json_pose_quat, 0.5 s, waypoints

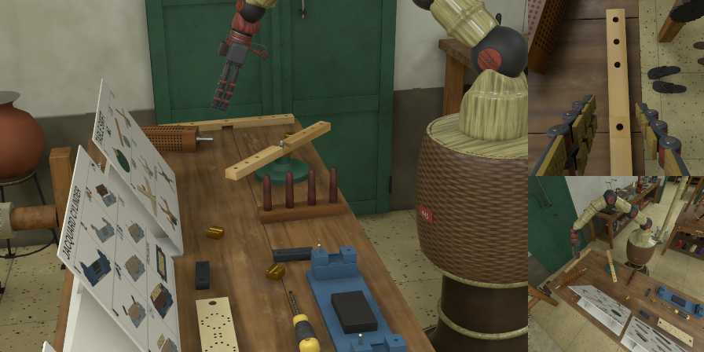R 547 -603 868, 37 -5 -93, -15 -99 0, 48. Base. Camera 1078 1466 1536, -28 -88 -39, -95 32 -3
{"arm": {"position": [0.547, -0.603, 0.868], "rotation": [0.012, 0.979, -0.073, 0.190], "gripper": 0.048}, "base": [0.000, 0.000, 0.000]}

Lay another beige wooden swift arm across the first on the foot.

{"arm": {"position": [0.572, -0.610, 0.812], "rotation": [0.015, 0.979, -0.072, 0.191]}}
